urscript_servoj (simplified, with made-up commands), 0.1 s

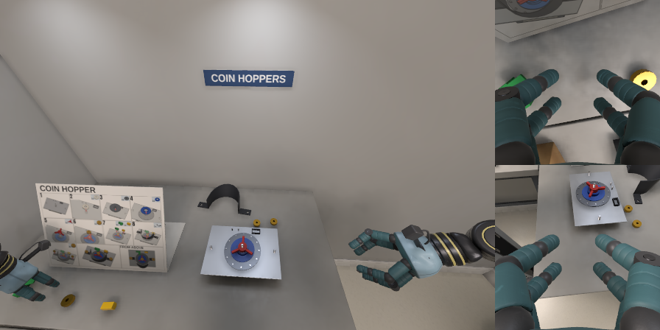R joints -46 42 52 130 112 -89 20, 286 -300 227, 20 76 -62, 97 -26 0, 38, tips 19 -27 131, 19 27 131, -19 27 131, -19 -27 131. L joints 51 82 -80 68 96 -62 50, 381 600 40, 1 0 -100, -41 -91 0, 40, tips 19 28 131, 19 -28 131, -19 -28 131, -19 28 131. Torso joints 812. Base. Camera 137 -8 664, 77 -8 -63, -11 -99 0
right: servoj([-0.8073, 0.7260, 0.9064, 2.2666, 1.9516, -1.5613, 0.3567])
right: rq_move(169)
right: set_thumb([0.019, -0.027, 0.131])
right: set_index([0.019, 0.027, 0.131])
right: set_middle([-0.019, 0.027, 0.131])
right: set_ring([-0.019, -0.027, 0.131])
left: servoj([0.8958, 1.4236, -1.3913, 1.1933, 1.6760, -1.0770, 0.8770])
left: rq_move(164)
left: set_thumb([0.019, 0.028, 0.131])
left: set_index([0.019, -0.028, 0.131])
left: set_middle([-0.019, -0.028, 0.131])
left: set_ring([-0.019, 0.028, 0.131])
set_torso([0.812])
set_base([0.000, 0.000, 0.0000])

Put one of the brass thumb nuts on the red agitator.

right: servoj([-0.8080, 0.7247, 0.9075, 2.2669, 1.9518, -1.5621, 0.3559])
right: set_thumb([0.019, -0.026, 0.131])
right: set_middle([-0.019, 0.028, 0.131])
right: set_ring([-0.019, -0.028, 0.130])
left: servoj([0.8845, 1.4768, -1.3977, 1.2966, 1.6623, -1.0575, 0.9330])
set_base([0.000, 0.000, -0.0006])
